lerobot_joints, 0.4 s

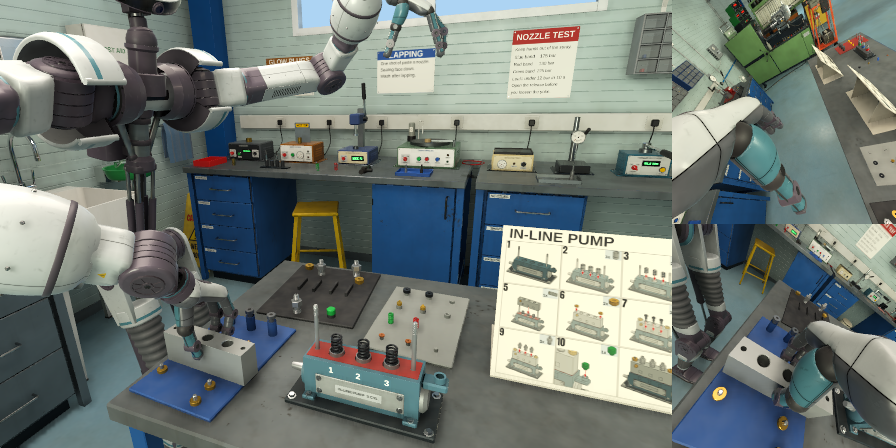R joints 75 81 -102 126 96 -37 -56, 366 -273 65, 1 -1 -100, 7 100 -1, 39, tips 22 29 153, 34 88 155, 9 88 155. L joints 107 61 -58 106 71 -106 51, 635 370 638, -1 0 -100, -96 -27 1, 119, tips 21 14 152, 30 -130 154, 6 -130 154. Torso joints 557. Base. Camera 873 -817 540, -36 88 -32, 93 37 -3
{"right_j1.pos": 75.1, "right_j2.pos": 80.5, "right_j3.pos": -102.0, "right_j4.pos": 126.2, "right_j5.pos": 96.2, "right_j6.pos": -37.0, "right_j7.pos": -55.6, "right_grip.pos": 33, "right_thumb_x.pos": 21.8, "right_thumb_y.pos": 28.8, "right_thumb_z.pos": 153.2, "right_index_x.pos": 33.7, "right_index_y.pos": 87.9, "right_index_z.pos": 154.7, "right_middle_x.pos": 9.1, "right_middle_y.pos": 87.9, "right_middle_z.pos": 154.5, "left_j1.pos": 106.6, "left_j2.pos": 60.9, "left_j3.pos": -58.2, "left_j4.pos": 106.0, "left_j5.pos": 71.2, "left_j6.pos": -105.7, "left_j7.pos": 51.4, "left_grip.pos": 100, "left_thumb_x.pos": 21.5, "left_thumb_y.pos": 13.6, "left_thumb_z.pos": 151.9, "left_index_x.pos": 29.9, "left_index_y.pos": -129.6, "left_index_z.pos": 153.6, "left_middle_x.pos": 5.8, "left_middle_y.pos": -130.1, "left_middle_z.pos": 154.5, "t1.pos": 556.5, "forward.pos": 0.0, "left.pos": 0.0, "turn_left.pos": 0.0}

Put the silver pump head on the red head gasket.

{"right_j1.pos": 75.6, "right_j2.pos": 81.1, "right_j3.pos": -101.5, "right_j4.pos": 127.0, "right_j5.pos": 96.3, "right_j6.pos": -37.7, "right_j7.pos": -55.1, "right_grip.pos": 19, "right_thumb_x.pos": 23.8, "right_thumb_y.pos": 53.8, "right_thumb_z.pos": 146.2, "right_index_x.pos": 32.7, "right_index_y.pos": 73.6, "right_index_z.pos": 151.5, "right_middle_x.pos": 8.1, "right_middle_y.pos": 73.9, "right_middle_z.pos": 149.5, "left_j1.pos": 106.6, "left_j2.pos": 61.0, "left_j3.pos": -58.1, "left_j4.pos": 106.1, "left_j5.pos": 71.2, "left_j6.pos": -105.7, "left_j7.pos": 51.5, "left_grip.pos": 100, "left_thumb_x.pos": 21.5, "left_thumb_y.pos": 13.6, "left_thumb_z.pos": 151.9, "left_index_x.pos": 29.9, "left_index_y.pos": -129.6, "left_index_z.pos": 153.6, "left_middle_x.pos": 5.8, "left_middle_y.pos": -130.1, "left_middle_z.pos": 154.5, "t1.pos": 556.7, "forward.pos": 0.0, "left.pos": 0.0, "turn_left.pos": 0.0}
